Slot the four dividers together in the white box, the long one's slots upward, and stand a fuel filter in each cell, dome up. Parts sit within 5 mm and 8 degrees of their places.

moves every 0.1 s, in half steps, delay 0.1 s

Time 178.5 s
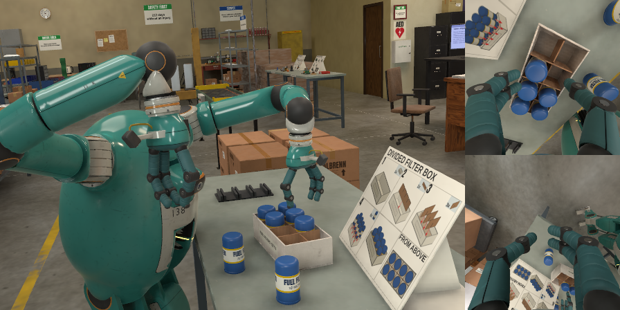C513 R472564448508599491428512569017t500482645i512516646m488516646e399535447 L539601549499600500417499444070t500544645i512457647m488457647e538544624

L470482406500532500500
L469504402500532500500
L470514402499532498500
L470522402499532498500
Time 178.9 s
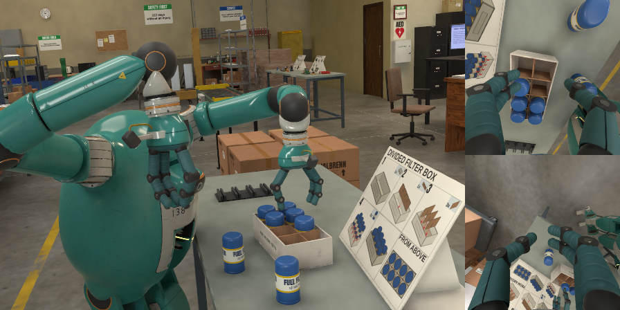C513 R472564448508599491428512569017t500482645i512516646m488516646e399535447 L533600531499600501407500463070t500544645i512457647m488457647e535544608

L469524404497532499500
L469526404497534499500
L472528405497532499500
L474528415499526498500
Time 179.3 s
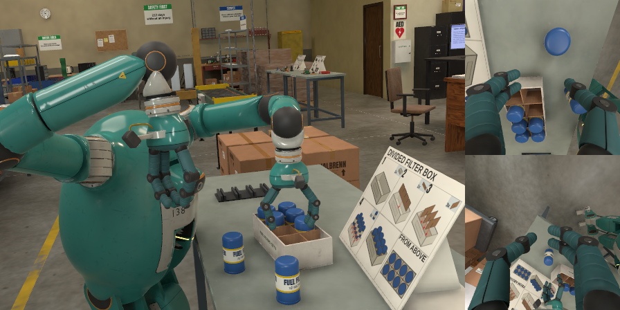C513 R472564448508599491428512569017t500482645i512516646m488516646e399535447 L526606508500600501401500490070t500544645i512457647m488457647e523550582

L479528431499518498500
L486524454497510499500
L493518475
L498512490
